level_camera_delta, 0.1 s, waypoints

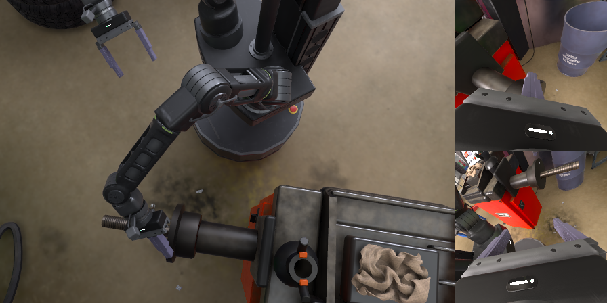R -273 941 463, 43 59 -68, -90 29 -32, 110. L -165 1008 -98, 40 63 -66, -91 36 -20, 0. Camera 1831, 1 98 20, 100 -1 0

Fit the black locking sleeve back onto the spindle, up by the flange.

R500500501500500500500 L528468494491492498540
